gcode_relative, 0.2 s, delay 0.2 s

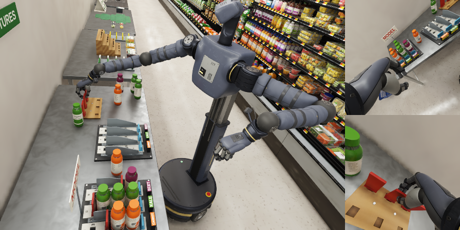R 662 -504 100, 0 -1 -100, 93 -37 0, 12, tips 15 33 125, 24 59 126, 6 61 125, -10 40 66, -22 40 59. L 368 433 318, -1 0 -100, -91 41 1, 18, tips 15 -30 124, 24 -64 125, 6 -63 125, -10 -41 66, -21 -39 59. Base. Camera 944 759 921, -52 -62 -59, -82 54 16

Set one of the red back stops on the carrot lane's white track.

T1 G91 G1 X0.0 Y0.0 Z0.0 A0.0 B0.0 C0.0 S0.0
T1 M100 (thumb) 0.0 1.4 0.0
T1 M100 (index) 0.0 -2.1 0.1
T1 M100 (middle) 0.0 -1.9 0.0
T2 G91 G1 X0.0 Y0.0 Z0.0 A0.0 B0.0 C0.0 S18.3
